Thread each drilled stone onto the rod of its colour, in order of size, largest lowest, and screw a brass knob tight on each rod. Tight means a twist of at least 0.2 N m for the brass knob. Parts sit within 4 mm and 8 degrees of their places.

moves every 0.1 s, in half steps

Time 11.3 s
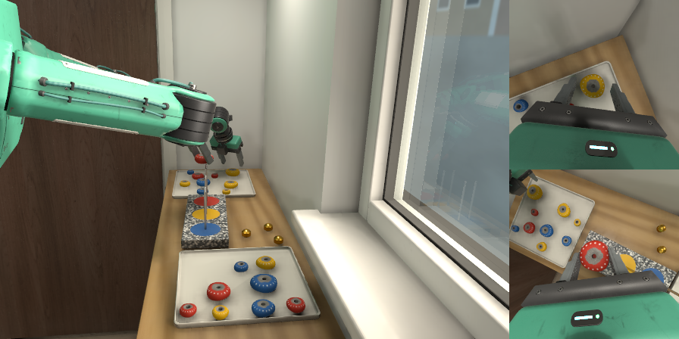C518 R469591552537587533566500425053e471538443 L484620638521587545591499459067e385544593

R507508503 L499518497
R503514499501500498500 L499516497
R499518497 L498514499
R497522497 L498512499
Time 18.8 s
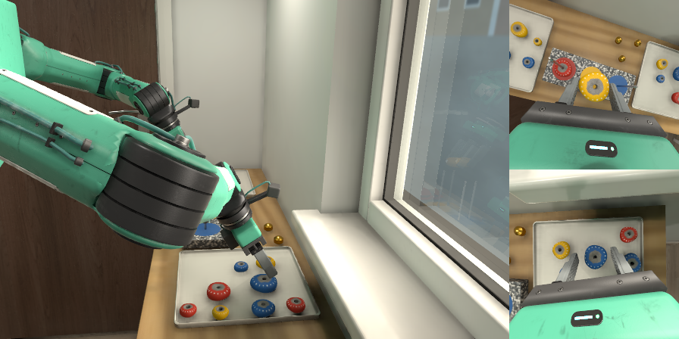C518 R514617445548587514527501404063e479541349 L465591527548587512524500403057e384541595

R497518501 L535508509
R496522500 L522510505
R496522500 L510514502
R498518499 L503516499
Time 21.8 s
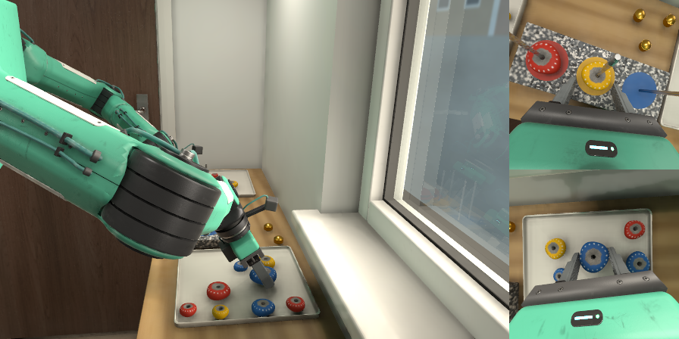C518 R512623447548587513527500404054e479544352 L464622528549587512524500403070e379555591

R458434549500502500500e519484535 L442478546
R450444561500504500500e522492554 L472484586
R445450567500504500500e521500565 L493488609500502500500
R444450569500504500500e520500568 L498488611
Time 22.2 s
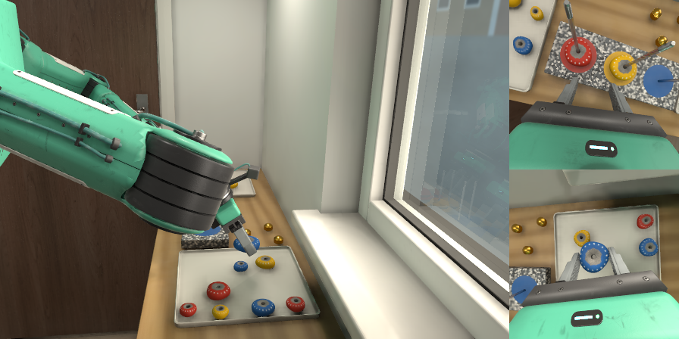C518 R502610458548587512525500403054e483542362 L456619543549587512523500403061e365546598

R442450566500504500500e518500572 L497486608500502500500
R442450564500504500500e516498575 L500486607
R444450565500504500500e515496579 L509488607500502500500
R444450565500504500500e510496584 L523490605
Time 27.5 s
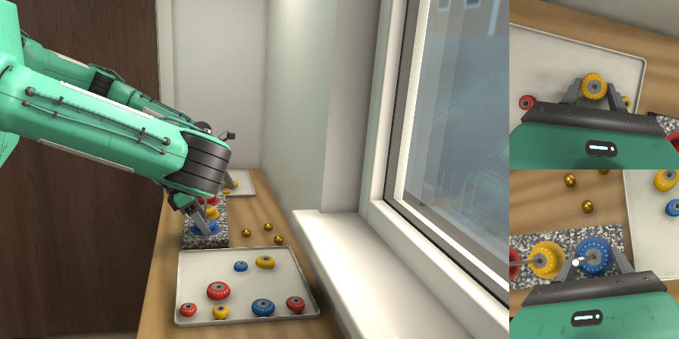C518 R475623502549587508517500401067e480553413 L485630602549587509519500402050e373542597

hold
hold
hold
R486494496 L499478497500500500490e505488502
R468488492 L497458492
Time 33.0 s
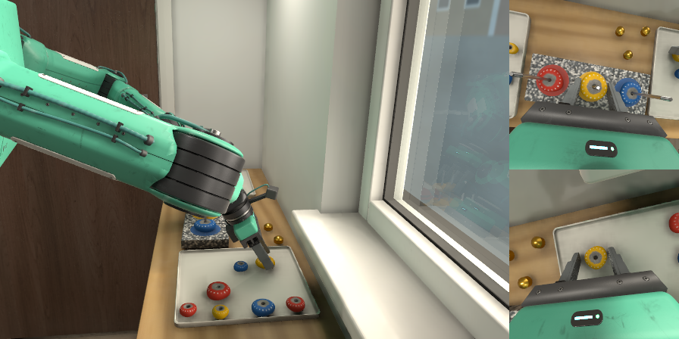C518 R515627468550587506510501401054e485545378 L472612529550587506510501401050e384545593

R498504499 L499538497
R498502499 L498524499
L498512499
hold
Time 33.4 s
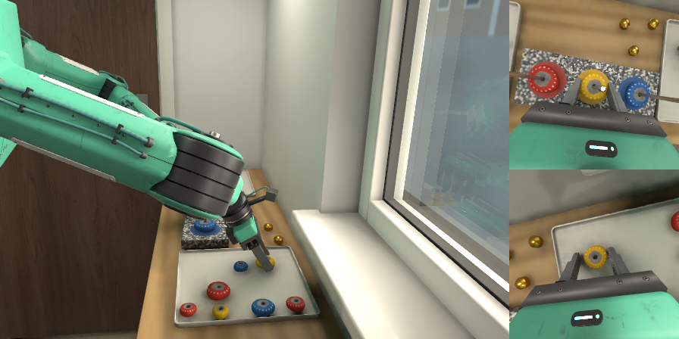C518 R515628468550587506510501401054e485546379 L472618529550587506510500401050e384548592

hold
R501500498500500500483 L498500499500500500513
hold
R498498499
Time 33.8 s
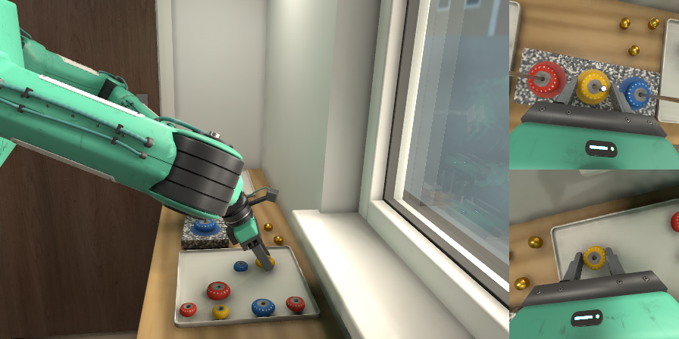C518 R515628468550587506510501401044e485546379 L472619529550586506510500401063e384548592

hold
hold
hold
R497478501500500500490 L480492495
R494458504 L458486496
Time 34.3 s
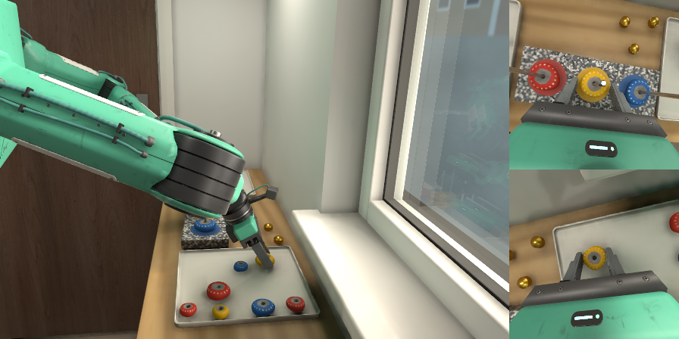C518 R515625468550587506510501401044e485545378 L469618528550587506510500401063e383548592

R481438522 L432482504
R463432543 L421480519500500500488
R448432562e510480555 L438486555500498500500
R441440572e508482570 L464496589
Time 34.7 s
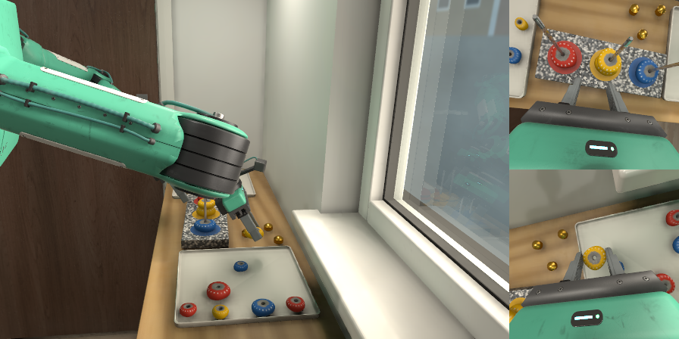C518 R506612478550587506510501401043e487541384 L456615536550586506511500401051e371544598

R438446575e505486577 L480502607500496500500
R438448575 L484502609
R438446573 L483500606500496500500
R438444575 L483498606500496500500
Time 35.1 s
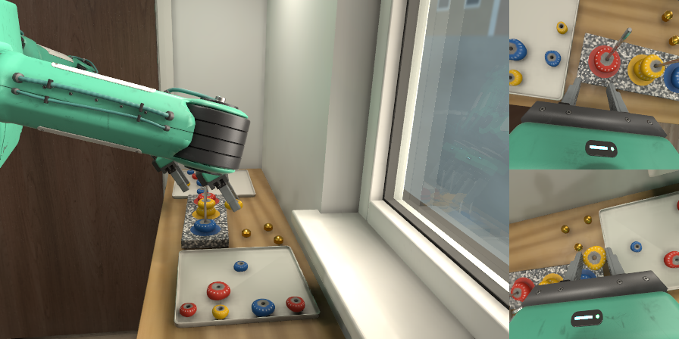C518 R493601494550587505510500401043e487538400 L452616559550586507514500401051e354535603

R437448572 L483500606500496500500
R438450573 L483500606500496500500
R438454575 L483500604502496501500
R437460577e474486591 L482498602502496501500
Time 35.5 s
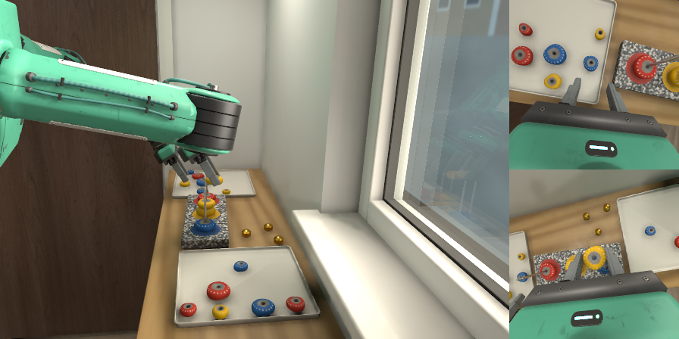C518 R480591510550587505510500401043e484536418 L448616582549587508516500401051e343529604

R441472568e473490580 L485498592500496500500
R449482558e471492573 L487498577
R460492545e474500556 L489500559
R469496534 L491498544502498501500
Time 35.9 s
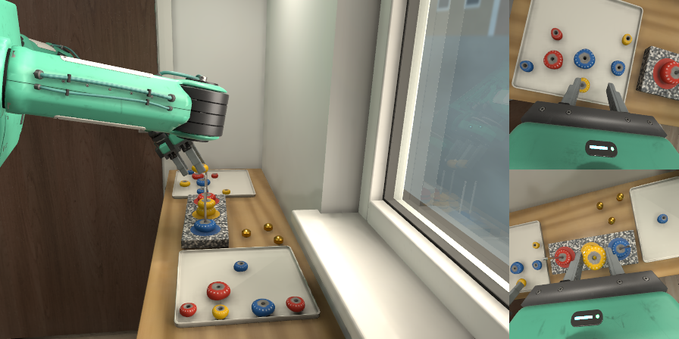C518 R470589522550587505510500401043e478534433 L445617598549587509518500402051e337525604

R477498522 L495498531
R484498517 L497496521
R489498510 L497498512
R491498505 L497498507
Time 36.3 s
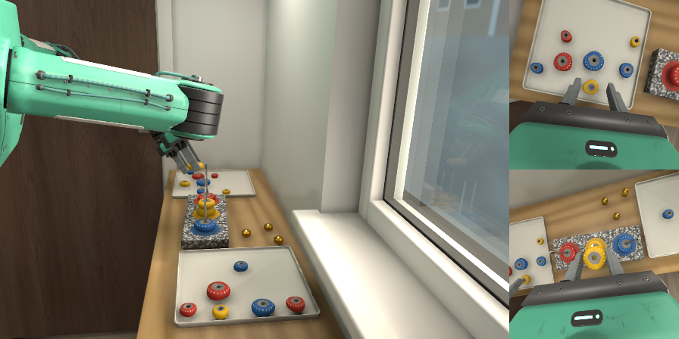C518 R467589526550587505510500401043e475535437 L444616602549587509519500402051e336525604

hold
hold
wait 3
R500498496
hold
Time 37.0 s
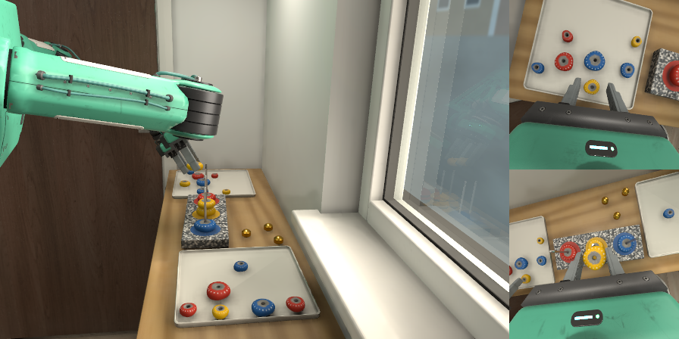C518 R466589526550587505510500401043e475535438 L444617602549587509519500402051e336525604

hold
hold
R507498499 L497502497
R515500500 L497506497
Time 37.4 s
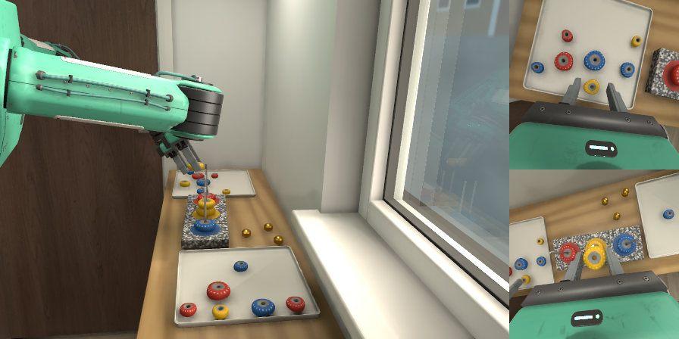C518 R468589526550587505510500401043e475535437 L444617602549587509519500402051e336525604

R523502502 L499512497
R527504503 L499516497
R523508502 L497522497
R515510500 L497524497
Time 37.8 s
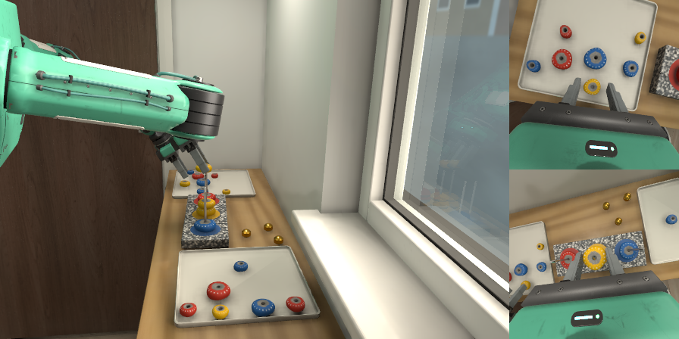C518 R473591527550587505510500401043e476535437 L444622602549587509519500402051e337526604

R507512499 L497522497
R502514496 L498518499
R499518497 L498516499
R499522497 L497514497
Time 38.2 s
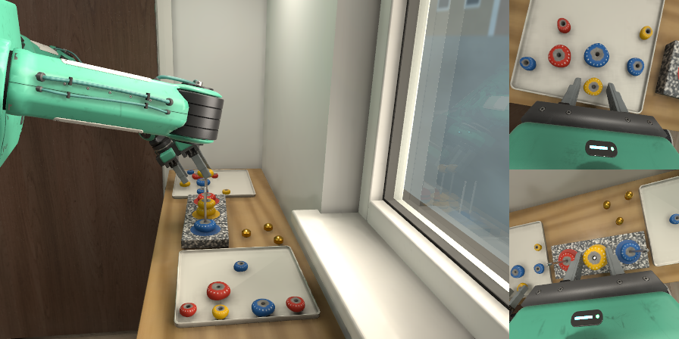C518 R473594527550587505510500401043e475537436 L444626602549587509519500402051e339528604

R499530497 L497510497
R497536497 L499508497
R497544497 L501508498e511502500
R496550498 L499506497e511500500
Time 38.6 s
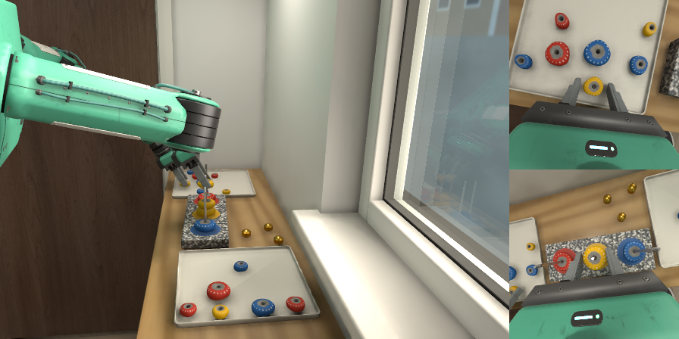C518 R473603527550587505510500401043e474541437 L444628602549587509519500402051e340529604

R498550499 L499504497
R497542497 L497504497
R499528497 L499504497
R499514497
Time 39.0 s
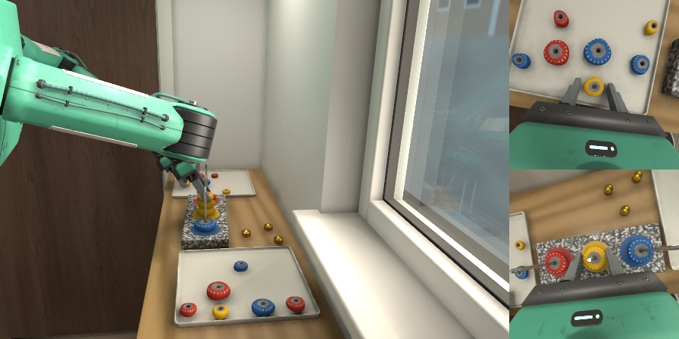C518 R473612527550587505510500401043e472545437 L444630602549587509519500402051e341529604

R499504497
L499498497
hold
R499498497500500500513 L499498497501500498482
hold
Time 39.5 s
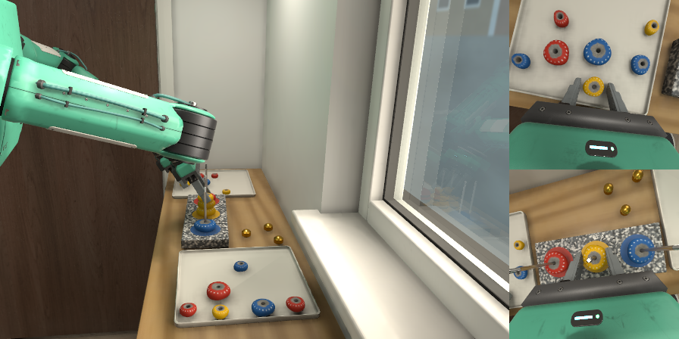C518 R473612527550587505510500401047e472546437 L444630602549587510519500402041e341529604

L499498497500500500500
hold
hold
hold
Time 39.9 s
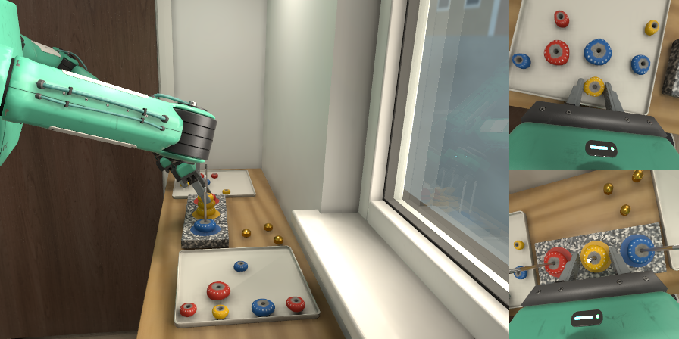C518 R473612527550587505510500401056e472546437 L444630602549587510519500402039e341529604

R482492496 L499486497500500500490
R461486493 L500472496
R440480482500502500500 L502456486
R434480466500506500485 L503448473
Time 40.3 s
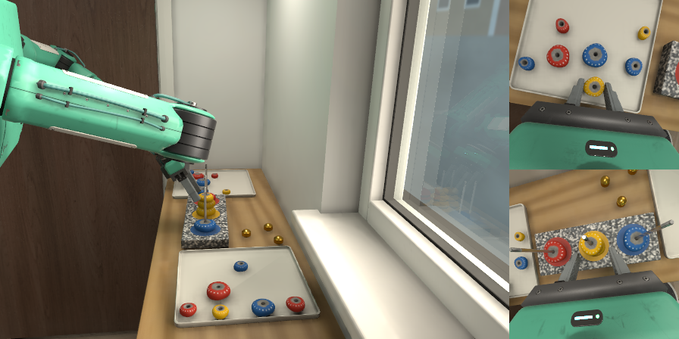C518 R464609525550587505509500400056e472546437 L444624601549587509519500402039e339527604

R459486435500516500500 L510448454
R493496409500524500500 L515456437500502500500
R514502397499528502500e528508438 L520462426
R517504394499532502500e533484442 L521466424500504500500
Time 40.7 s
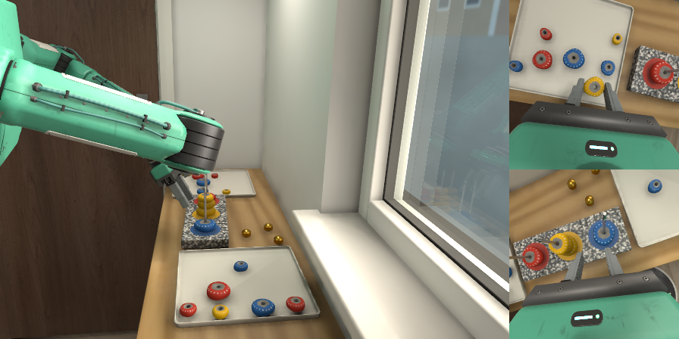C518 R463609507549587497493501400041e476548428 L448615588549587509518500402039e340526604

R517502396500536500500e530482443 L519468425
R515502395498538499500e527480444 L516468426
R515504395497538501500e526480444 L517468424500502500500
R515502395497540501500e522488437 L519468423500504500500
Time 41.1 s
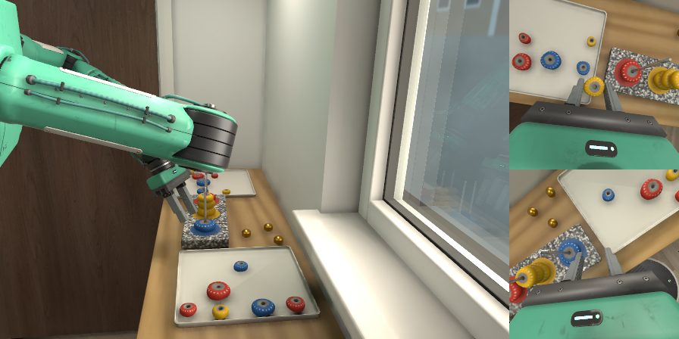C518 R467610485547587484466500406041e482543416 L452609572549587508516500401039e346528604

R515502395499542502500 L519468423500504500500
R515502395500542500500 L519468425500504500500
R517504396498542499500 L519468425e550506496
R519504399497542501500 L519468425498502499500e556506492
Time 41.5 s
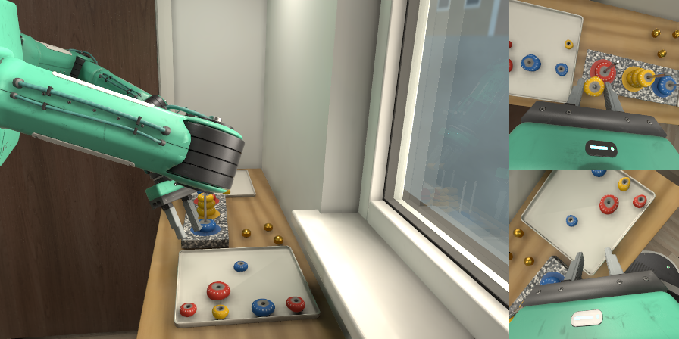C518 R471610464540587470439500421041e485545399 L457602557549587507514500401039e355530604

R523504401497540501500 L519468425500504500500
R528506400500538500500 L518468427
R534508401500538500500 L518470427500502500500
R539508404498536499500 L516472430
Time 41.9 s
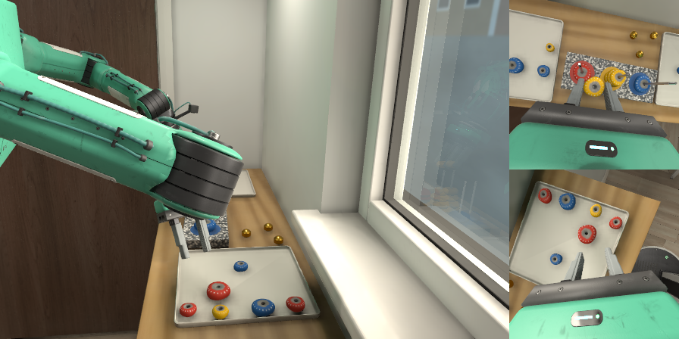C518 R477612443529587460419500441041e485546380 L461596542549587506512500401039e367532602

R543508410498534499500 L514474440500502500500
R542510416500530500500e489488427 L512476450
R539510428500524500500e490486439 L510482458500502500500
R534508441500518500500e491488452 L508486464
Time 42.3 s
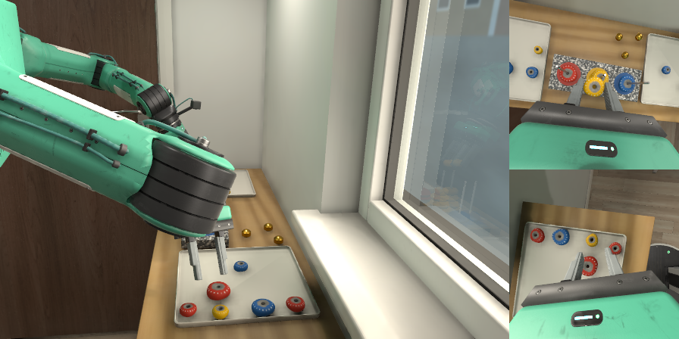C518 R487614427521587455409500458041e483544363 L464592532549587506511500401039e376533599

R525504454500514500500 L505488474
R520502465500510500500 L503488479
R514502473498506499500 L500492485
R509502480 L501494487
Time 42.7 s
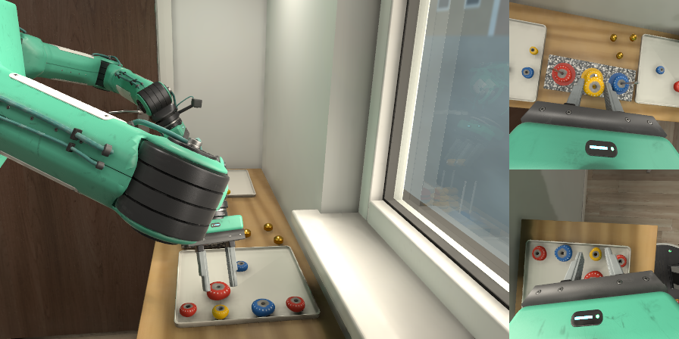C518 R491615420517587453407500464041e482543356 L465591528549587505511500401039e381534597

R506500487 L501496492
R503500493 L501496494
R502498496
hold
R498498499
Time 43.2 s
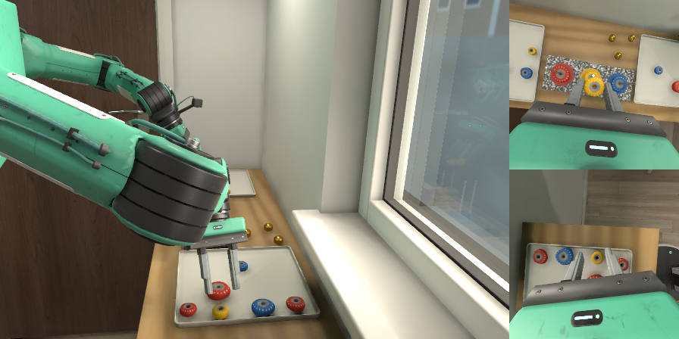C518 R492615419518587453407500464041e481543355 L466590527549587505510500401039e382534597

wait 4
R497500501 L497498501
hold
hold
hold
R498502499 L504500500
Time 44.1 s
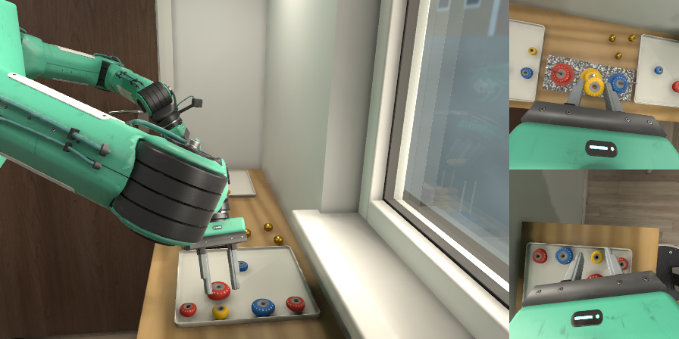C518 R492616419518587453407500464041e481543355 L466590527549587505510500401039e382534597

R498508499 L512502503
R497516501 L518504504
R497522501 L523504504
R497524501 L519506502
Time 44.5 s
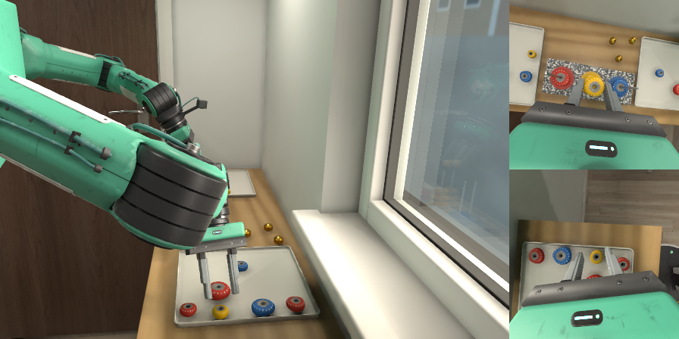C518 R492619419517587453407500464041e481545356 L469591528549587505510500401039e384534596

R497524501 L513510501501500498500
R496522500 L504514500
R496518500 L500516500
R498514499 L498518499
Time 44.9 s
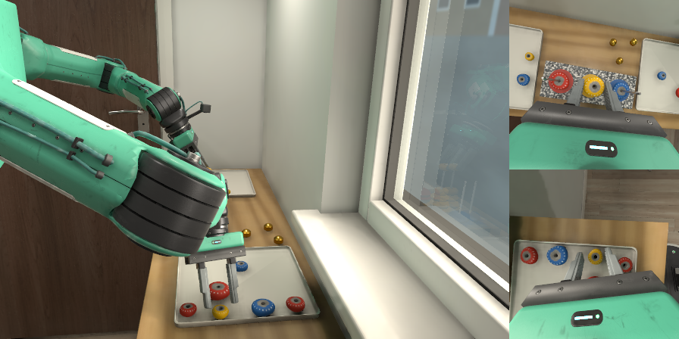C518 R491624419518587453407500464041e480547357 L471595529550587505510500401039e385536596

R498512499 L498522499
R498512499 L498532499
R498510499 L498540499
R498508499 L498544499
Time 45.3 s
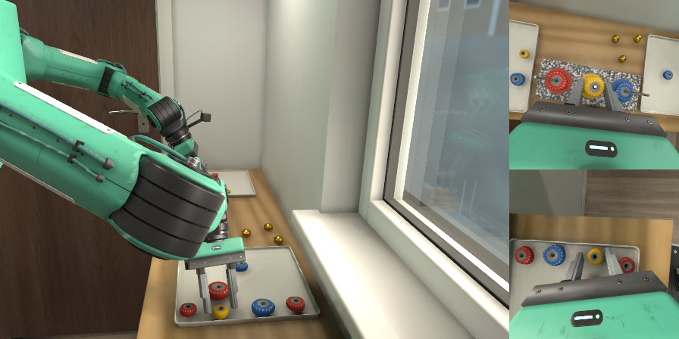C518 R491626419518587453407500464041e480548358 L471600529550587506510500401039e384539595

R498506499 L498544499
R498504499 L498532499
R498504499 L496520498
hold
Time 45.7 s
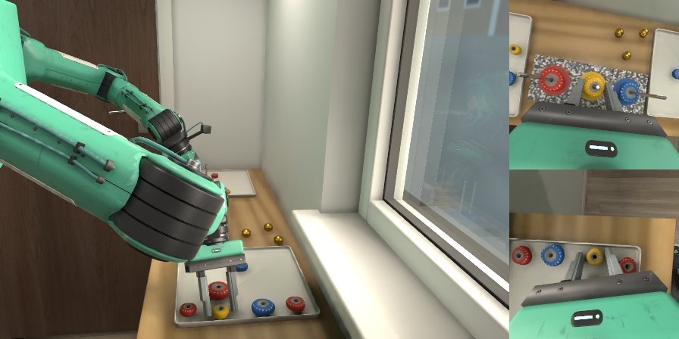C518 R491628419518587453407500464041e480549358 L471609529550587506510500401039e384543594

L498500499
hold
R500498500500500500483 L498500499500500500513
hold
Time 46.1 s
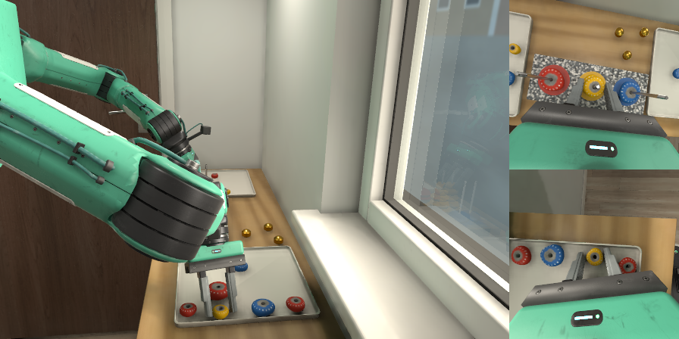C518 R491628419518587453407500464031e480549358 L471609529550587506510500401050e384543594

R498498499
hold
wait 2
R499478502500500500490 L486494498
R499458508 L470490498e490486508
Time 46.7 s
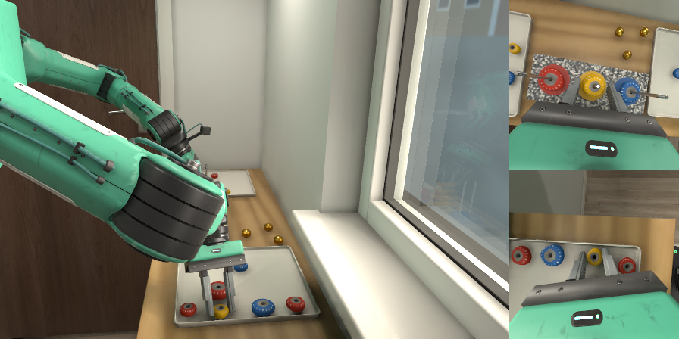C518 R491628419517587453407499464031e480549358 L471609529550587505510500401052e384543594

R492442532501492498500 L452484498e476486513
R485440557501484498500 L442480502500500500510
R481446581500476500500e525484566 L450490532
R479456594500472500500e525486581 L470500561
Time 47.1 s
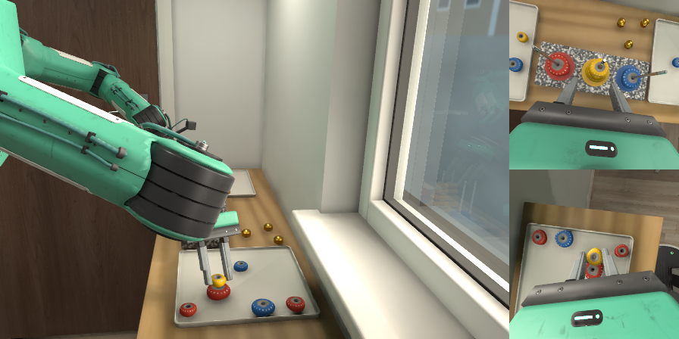C518 R489615430523587456411500455030e483545365 L460606530550587506510501401062e376540598

R481460601500470500500e522488587 L488508580500498500500
R480462598500466500500 L499510585500496500500
R479462596500464500500 L502510587
R479462596502462501500 L501508584500498500500
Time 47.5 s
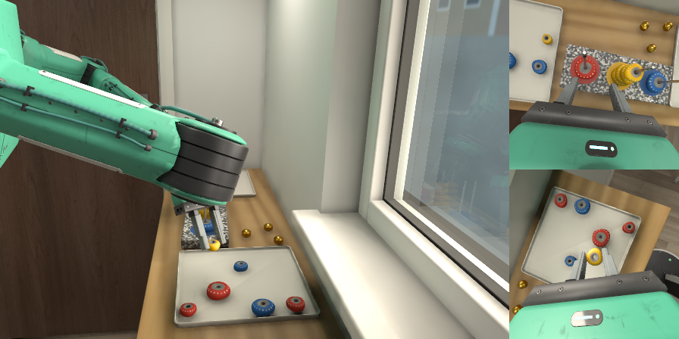C518 R485607451533586462424500435030e487542384 L459608548549587506512500401062e364535602

R478464598502462501500 L501510584500496500500
R480462597503460499500e504470583 L501510584
R480462597503460499500e506440588 L501510584500496500500
R479462596500460500500e502438587 L501510584
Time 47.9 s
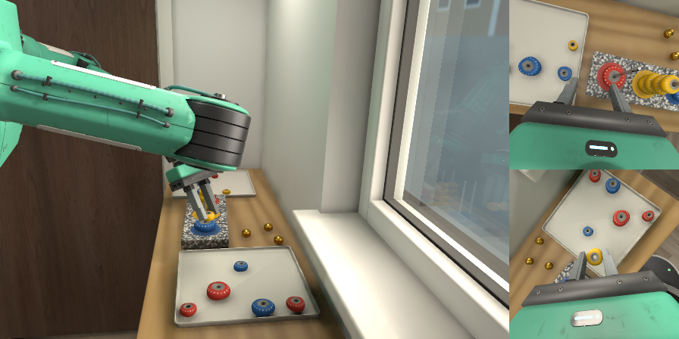C518 R480601470541587472443500418030e488535401 L459611564549587507514500401062e355531603

R479462596500460500500 L501510584501496498500
R479462596502462501500 L502510582
R479464596502462501500 L503508580502496501500
R478468598502464501500 L501508580
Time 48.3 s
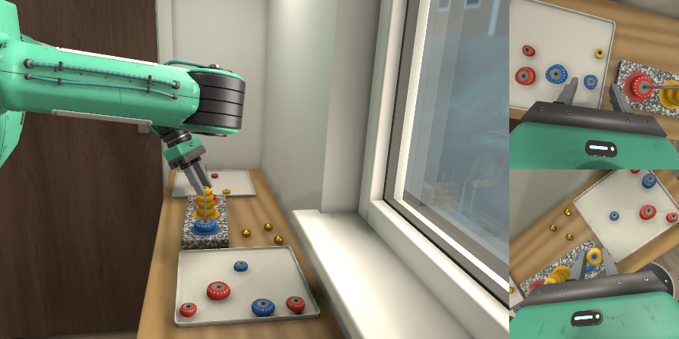C518 R476593491547587484469500405030e486527418 L459613583550587508516500401062e351529604

R478476598503466499500 L501508571500498500500
R478482598503470499500 L501506562500498500500
R480488588501474498500 L501504551
R482492573501480498500 L502502540501498498500
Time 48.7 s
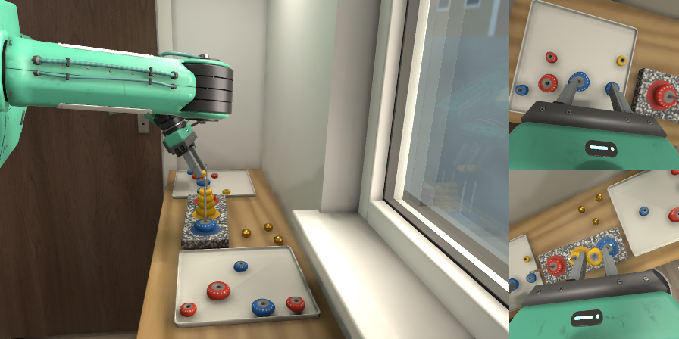C518 R471589512550587496492500400030e480525432 L460616598549587509518500402062e349528604

R486498555502484501500 L500502529
R490500542502490501500 L499500522
R493500530502494501500 L499500517
R493498521 L501500513
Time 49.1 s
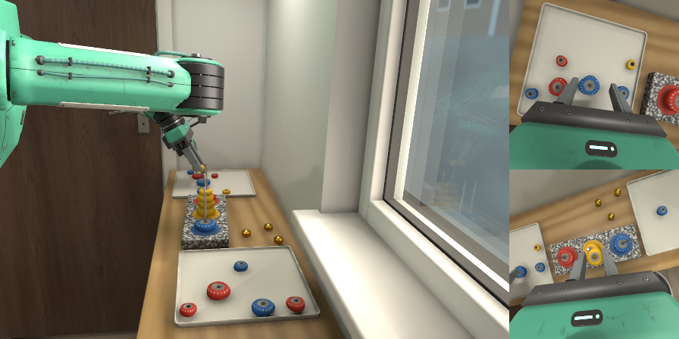C518 R468589524550587501503500400030e476525439 L460616605549586509519500402062e349528604

R494498513 L499498506
R497498507 L499498502
hold
R498498499
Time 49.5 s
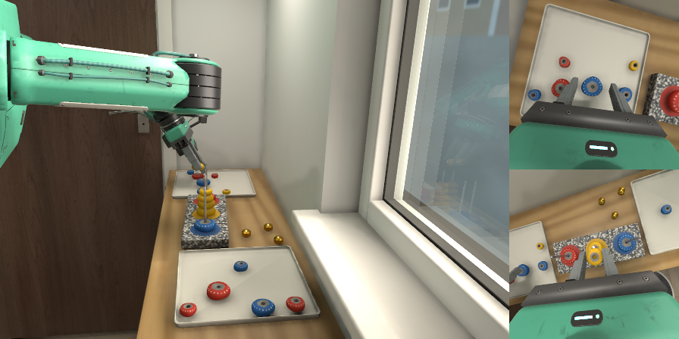C518 R468589527549587502503500400030e475525441 L460617606549586509519500402062e349528604

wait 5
R498498495 L500496496
hold
R500498496
L499496497
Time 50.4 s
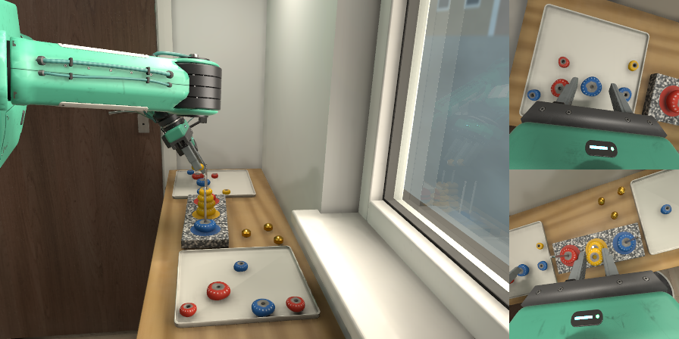C518 R468589526549587502503500400030e475525441 L460617606549586509519500402062e349528604

hold
hold
R505498498 L499502497
R512500499 L498508499e513500499
R518504499 L496518498
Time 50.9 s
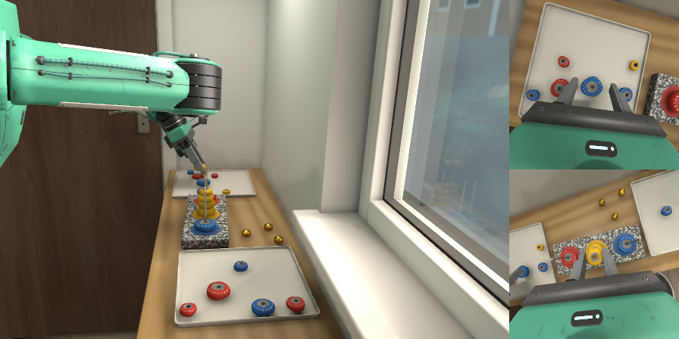C518 R469589527549587502503500400030e475525440 L460618606549586509519500402062e350528604

R520506500 L497522497
R517510501 L497526497
R512512499 L498524499
R505514498 L496524500
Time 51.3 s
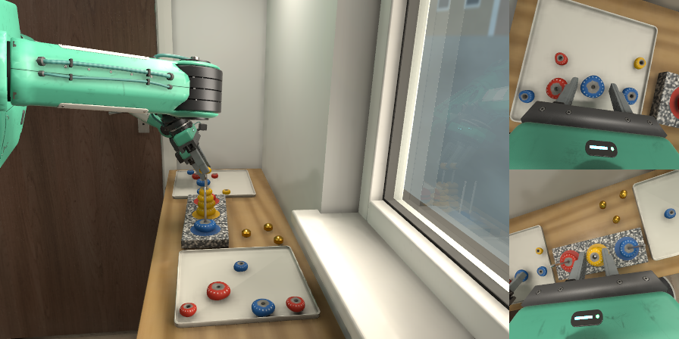C518 R473591527549587502503500400030e475526440 L460623606549586509519500402062e352530604

R501516498 L496520498
R497518497 L499516497
R497520497 L499514497
R499524497 L497512497
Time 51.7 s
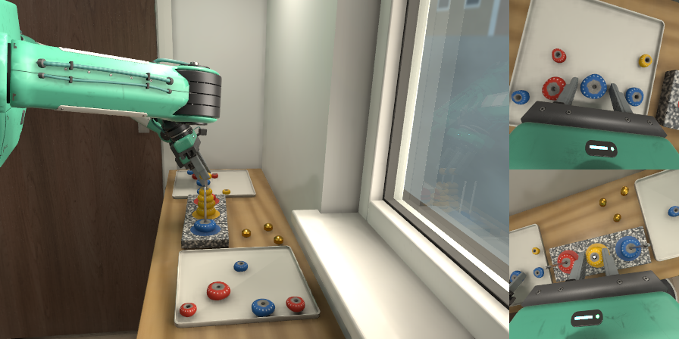C518 R473596527549587502503500400030e475529440 L460628606549586509519500402062e353532603

R498526499 L497508497
R496528498 L499506497
R497526497 L499504497
R499520497 L499504497
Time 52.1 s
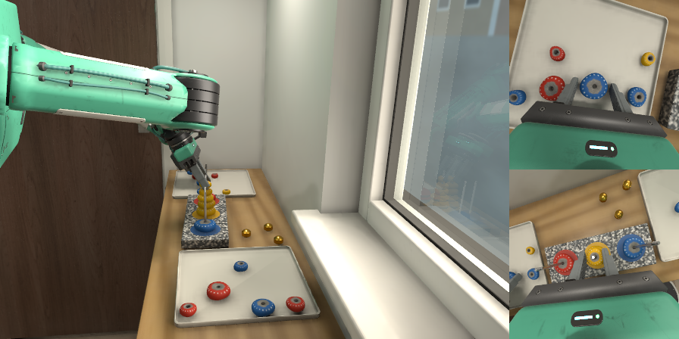C518 R473602527550587502503500400030e474532441 L459630606549586509519500402062e353533603

R499510497 L499502497
R499504497
hold
R499502497500500500513 L499502497499500502483
